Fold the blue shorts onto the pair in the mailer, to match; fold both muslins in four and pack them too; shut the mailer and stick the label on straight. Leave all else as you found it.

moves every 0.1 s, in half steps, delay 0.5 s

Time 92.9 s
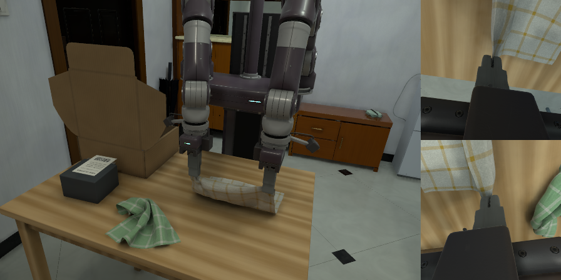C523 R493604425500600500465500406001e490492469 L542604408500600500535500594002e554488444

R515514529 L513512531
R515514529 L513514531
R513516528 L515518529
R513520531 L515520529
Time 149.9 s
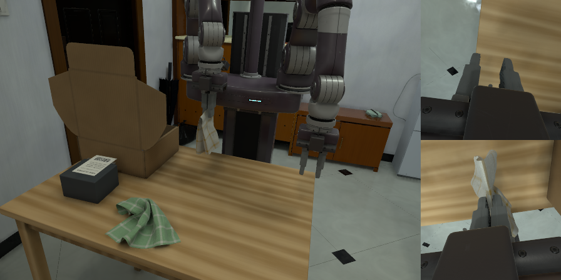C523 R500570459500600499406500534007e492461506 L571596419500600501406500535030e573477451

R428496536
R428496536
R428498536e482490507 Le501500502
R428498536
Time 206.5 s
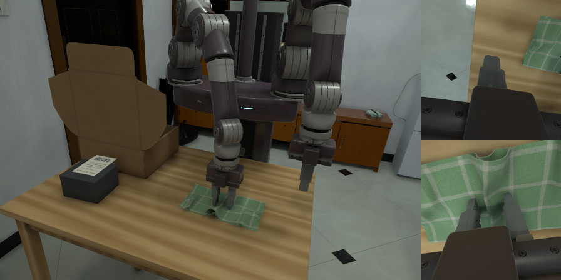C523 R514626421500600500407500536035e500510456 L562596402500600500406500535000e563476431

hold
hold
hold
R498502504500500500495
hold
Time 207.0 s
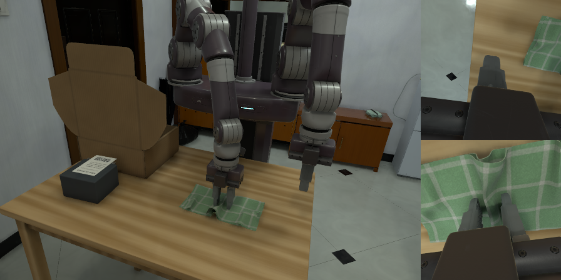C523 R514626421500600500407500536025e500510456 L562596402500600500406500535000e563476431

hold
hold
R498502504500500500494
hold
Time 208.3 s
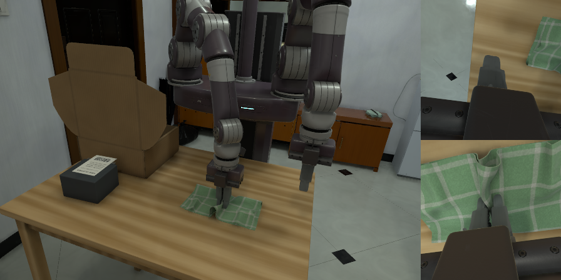C523 R514626421500600500407500536009e500510456 L562596402500600500406500535000e563476431

hold
R498502504502500499495
hold
hold
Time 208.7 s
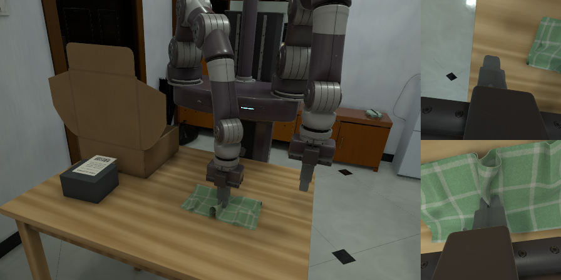C523 R514626421500600500407500536003e500510456 L562596402500600500406500535000e563476431

hold
hold
hold
hold
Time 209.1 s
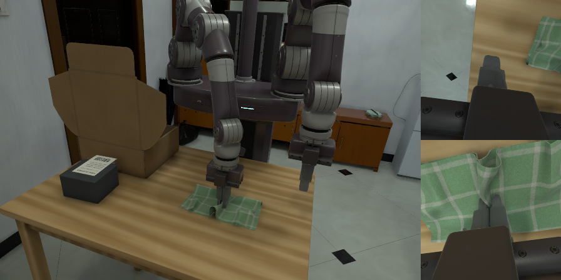C523 R514626421500600500407500536002e500510456 L562596402500600500406500535000e563476431

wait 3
R497476503
R497450503
R500434503
R500434503
R500434503
R498436501 L500494500
R497434500e490462525 L502478499e500498500
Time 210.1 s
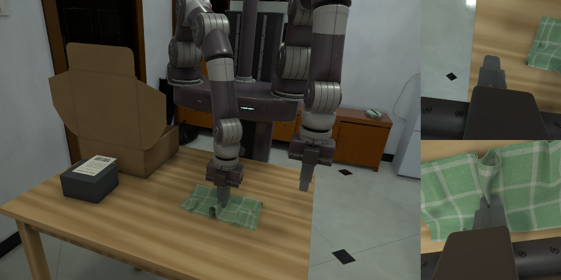C523 R514623421501600500407501536002e499506457 L562596402500600500406500535000e563476431

R496432498 L503462497
R495432497 L505452496
R496432495501498502500 L506452498
R496432495 L506452495
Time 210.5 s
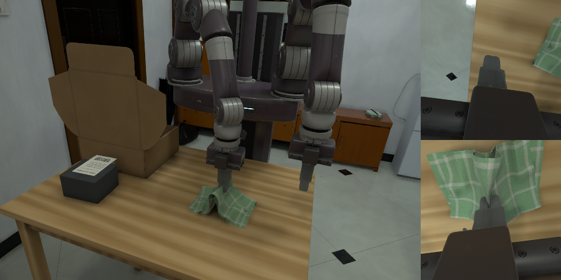C523 R514609422501600500407501536002e497496462 L562596402500600500406500535000e563476431

R496432495 L506452495
R497434497 L505452496
R497432497500500500500 L505452496
R496432495e495460512 L505452496e502492511
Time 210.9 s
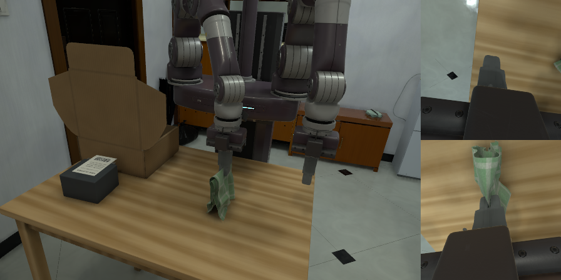C523 R513595421501600500407501536002e495487467 L563588401500600500406500535000e564470436

R496432495e495454507 L505452496e504486529
R496436495e495458507 L505454496e504488529
R496440498e498482504 L506456498e503486521
R497460500 L502470499
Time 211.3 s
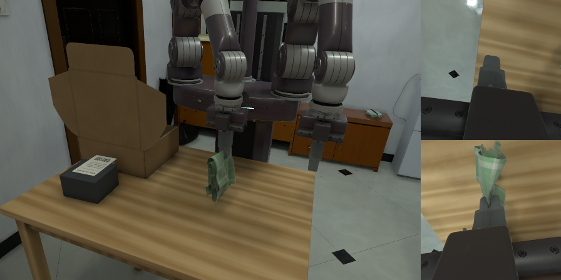C523 R513581419500600500406500535002e493480471 L564578399500600500406500535000e565465442

L500490503
hold
hold
hold
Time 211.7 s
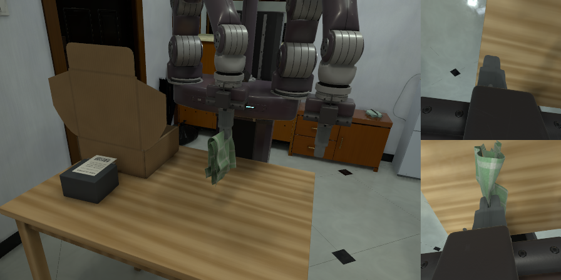C523 R512569418500600500406500535002e492473472 L565570398500600500406500535000e566463446

hold
hold
hold
hold
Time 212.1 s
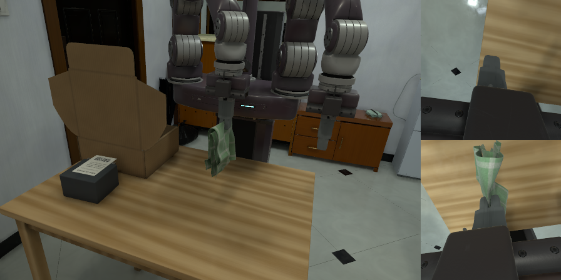C523 R512564418500600500406500535002e491472474 L565566398500600500406500535000e566461448

hold
B498498500
R497498503 B491494500
B481487500
B471479499
B462473499
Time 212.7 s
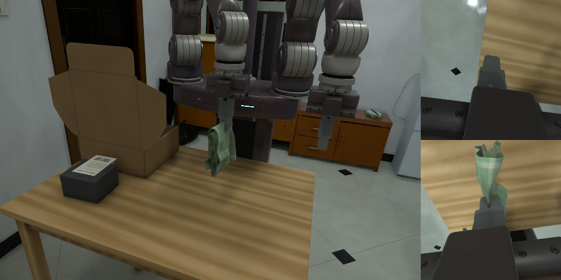C523 R512564418500600500406500535002e491472474 L565566398500600500406500535000e566461448

R497496508 B455469499
B451466499
B448464499
B447463500
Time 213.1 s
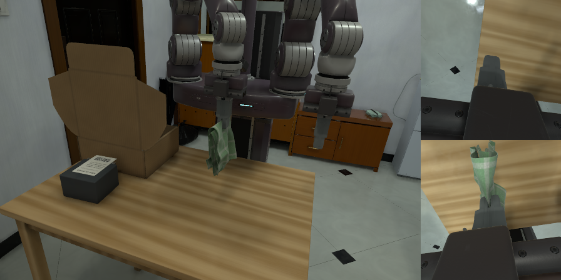C523 R509564426500600501406500535002e489471483 L563567406500600501406499535000e564461457

B448464500
B451466499
B456470499
B464475499
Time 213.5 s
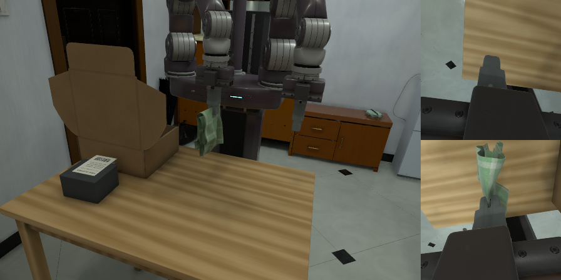C523 R504564448500600500407500535002e484471501 L557566428500600500406500535000e559461474

B473481500
B483488500
B493494500
B499492500
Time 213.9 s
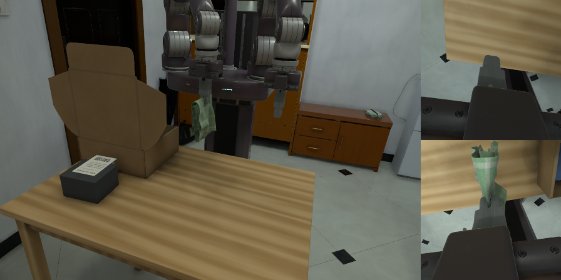C523 R497564474500600500407500536002e478472526 L551566453500600500406500535000e552461500

B501480500
B501465500
B500453500
B500444500
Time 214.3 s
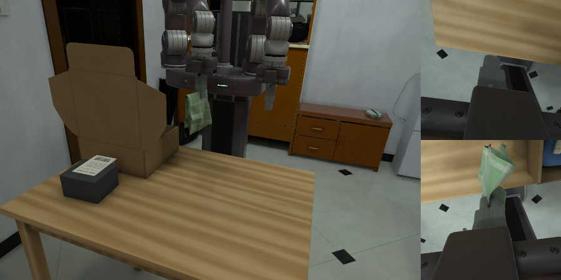C523 R494564486500600500407500536002e474472541 L547566466500600500406500535000e549461515

B500440500
B500441501
B500446501
B500454500
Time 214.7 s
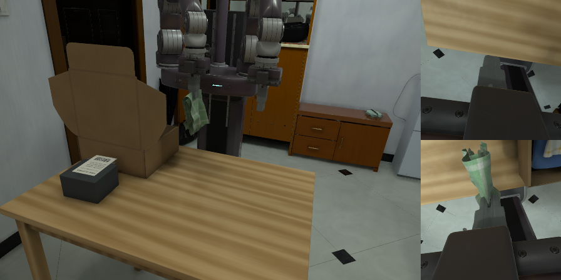C523 R482564489500600500407500536002e461471546 L535566469500600500406499535000e536461520

B500466500
B500481500
hold
hold
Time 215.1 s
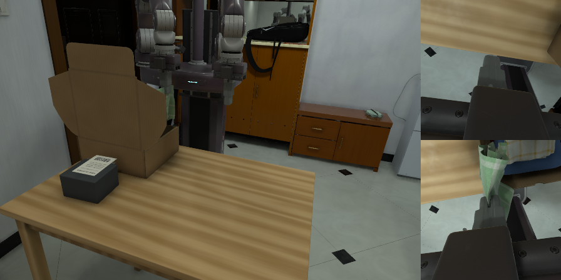C523 R458564499500600500407500536002e438472555 L511566479500600500406500535000e513461529

hold
hold
hold
hold
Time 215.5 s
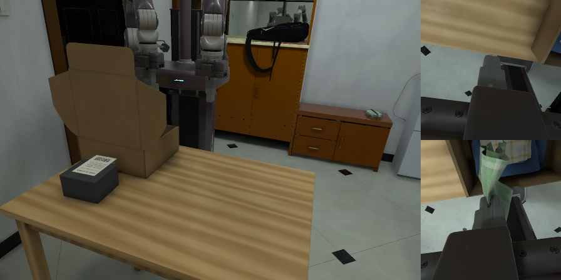C523 R448564502501600500407501536002e429472558 L502566482500600500406500535000e504461532

hold
hold
hold
hold
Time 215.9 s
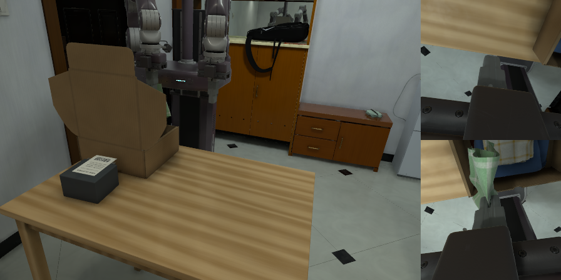C523 R449564502500600500407500536002e429472558 L503566482500600500406500535000e504461532

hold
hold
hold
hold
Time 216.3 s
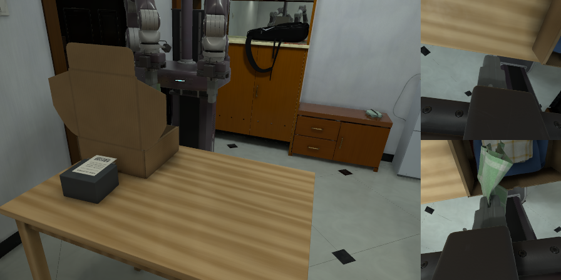C523 R449564502500600500407500536002e429472558 L503566482500600500406500535000e504461532

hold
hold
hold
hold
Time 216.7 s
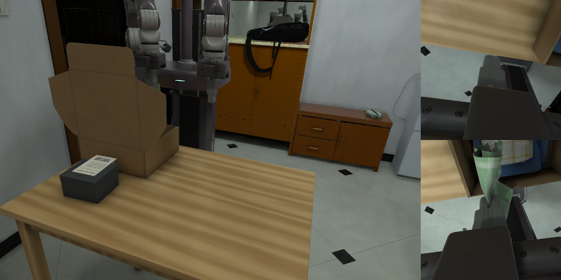C523 R449564502500600500407500536002e429472558 L503566482500600500406500535000e504461532

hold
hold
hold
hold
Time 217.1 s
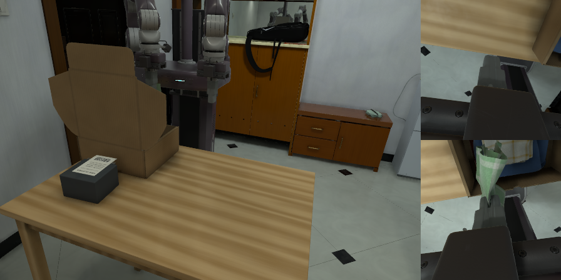C523 R449564502500600500407500536002e429472558 L503566482500600500406500535000e504461532

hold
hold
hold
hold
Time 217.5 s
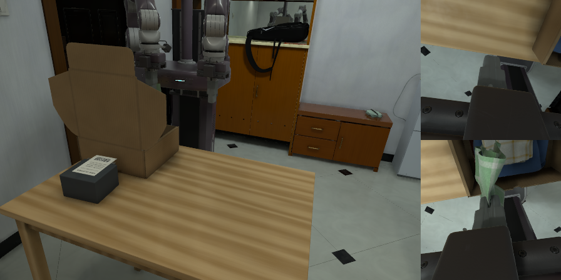C523 R449564502500600500407500536002e429472558 L503566482500600500406500535000e504461532

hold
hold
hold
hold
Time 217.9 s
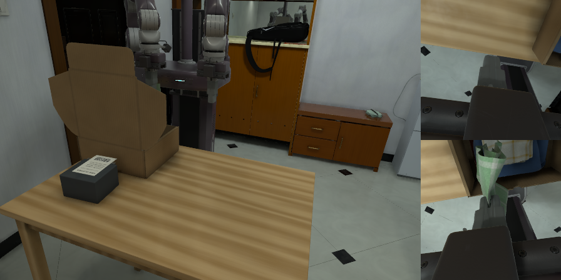C523 R449564502500600500407500536002e429472558 L503566482500600500406500535000e504461532

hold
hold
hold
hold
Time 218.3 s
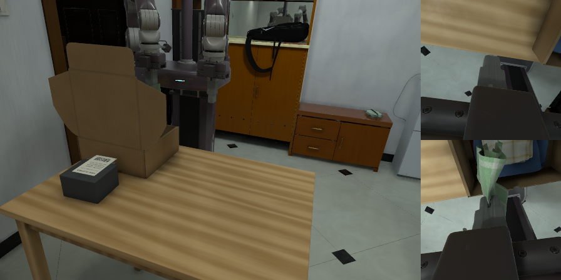C523 R449564502500600500407500536002e429472558 L503566482500600500406500535000e504461532

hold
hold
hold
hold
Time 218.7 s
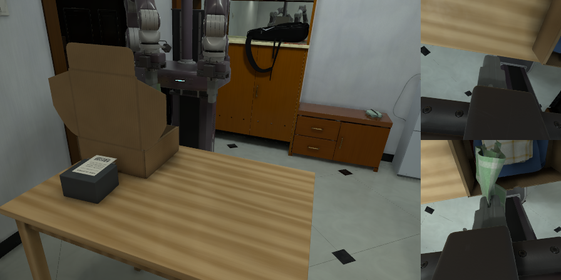C523 R449564502500600500407500536002e429472558 L503566482500600500406500535000e504461532

R500502500
R498516489499500498500
R498530476499500496500e504512468 Le500502500
R498536467498500494500
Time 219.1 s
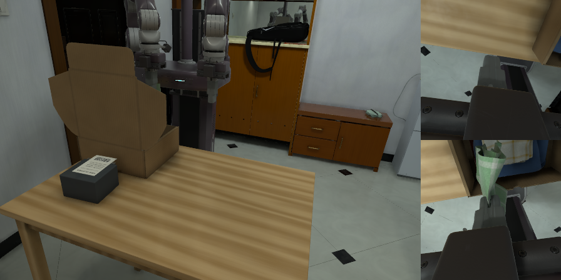C523 R449564502500600500407500536002e429472558 L503566482500600500406500535000e504461532

R498538467496498495500
R498540467496500495500
R500538469496500495500
R500538469496500495500
R498536470496498495500
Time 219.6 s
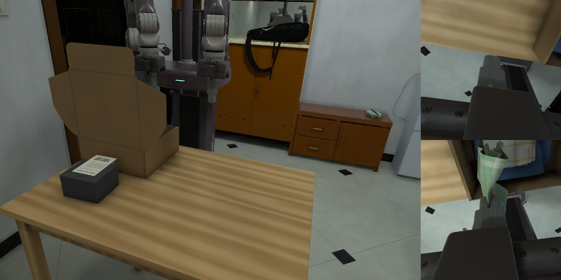C523 R449568498502600500407502536002e430474552 L503566482500600500406500535000e504461532

R497522481
hold
hold
hold
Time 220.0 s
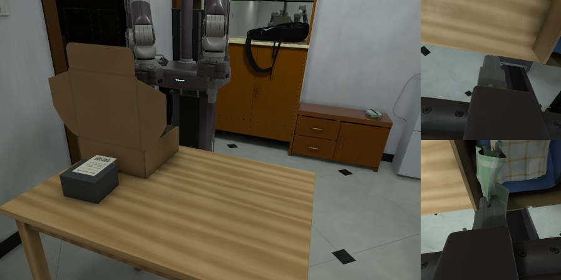C523 R449577491505600499406505535002e431481545 L503566482500600500406500535000e504461532

hold
hold
hold
hold
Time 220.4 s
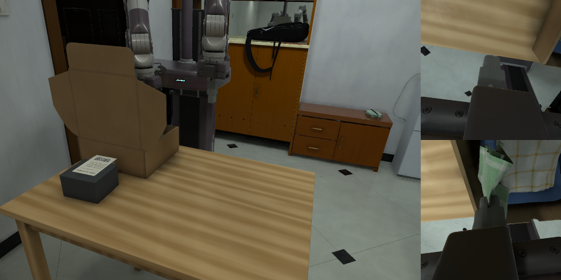C523 R449581487507600498406507534002e430484543 L503566482500600500406500535000e504461532

R491514505498500494500
R484528509497500490500
R479534510495502488500
R478534511495502488500
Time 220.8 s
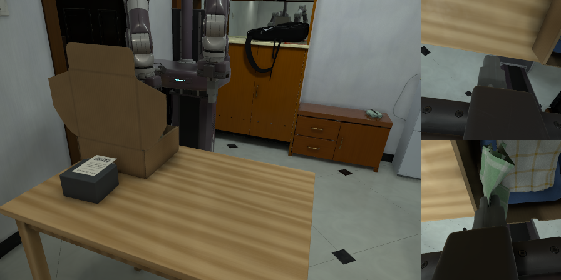C523 R449581487506600498406507534002e430484543 L503566482500600500406500535000e504461532

R475530511495500491500
R475522511496500493500
R475518511496500493500
R474518512496500493500
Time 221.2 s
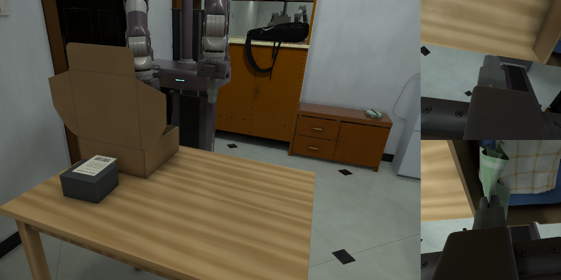C523 R447585488511599496407512534002e428485543 L503566482500600500406500535000e504461532

R474520512496500493500
R474520512496500493500
R475520511496500493500
R474518512496500493500
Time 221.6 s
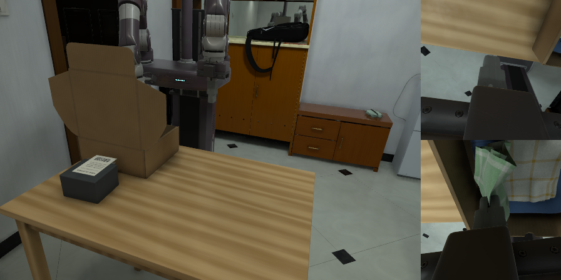C523 R442592490518598493408519534002e424487543 L503566482500600500406500535000e504461532

R474518512498500494500
R476518512499500493500
R476518512498500491500
R475518511496500493500
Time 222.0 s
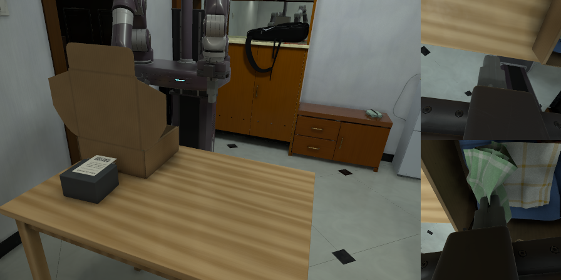C523 R436596492523597491409525534002e419489543 L503566482500600500406500535000e504461532

R475518511496500493500
R476516512496500493500
R476516512496502493500
R477516510498502494500
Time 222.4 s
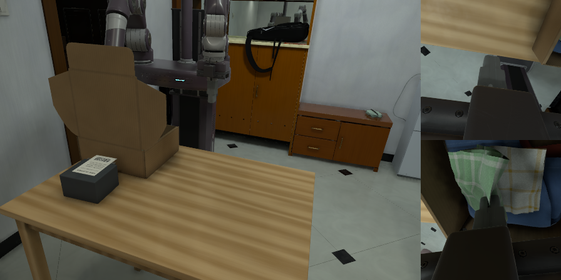C523 R431601494528595490411530533002e414492543 L503566482500600500406500535000e504461532

R477518510498500494500
R478516511496500493500
R485508507
hold
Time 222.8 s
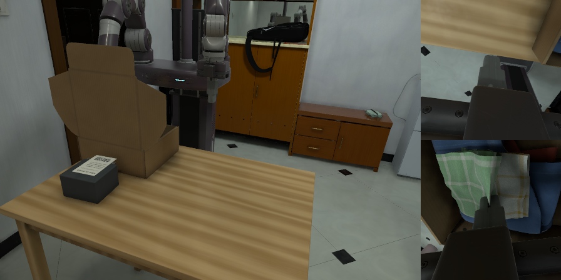C523 R427604496533594488412535532002e411495544 L503566482500600500406500535000e504461532

hold
hold
hold
R495502504
